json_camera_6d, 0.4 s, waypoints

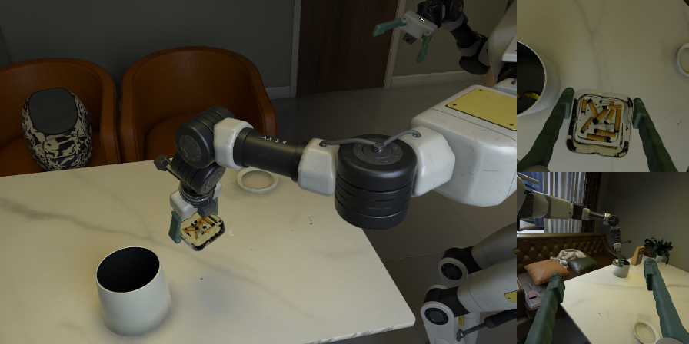R 379 -347 1205, -57 52 -63, -78 -58 23, 124. L -145 112 1006, -16 49 86, 74 -52 43, 88. Camera 1608, 0 -82 -57
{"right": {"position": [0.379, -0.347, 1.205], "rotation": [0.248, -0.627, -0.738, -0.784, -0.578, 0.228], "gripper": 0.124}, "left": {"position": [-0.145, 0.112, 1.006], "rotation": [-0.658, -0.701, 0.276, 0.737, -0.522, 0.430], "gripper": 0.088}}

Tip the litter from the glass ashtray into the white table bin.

{"right": {"position": [0.379, -0.347, 1.205], "rotation": [0.248, -0.628, -0.738, -0.784, -0.578, 0.228], "gripper": 0.124}, "left": {"position": [-0.184, 0.122, 0.983], "rotation": [-0.846, -0.523, 0.105, 0.494, -0.696, 0.521], "gripper": 0.070}}
